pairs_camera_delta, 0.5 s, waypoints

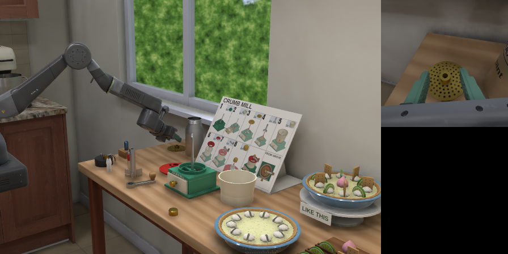R -76 52 2026, 45 36 82, 84 14 -52, 48. Base. Camera 1500, 0 -96 -26

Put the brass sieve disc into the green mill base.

position x=+8 y=+24 z=+22 grip=-3 | base forward=+0 left=+0 turn_left=+0.0
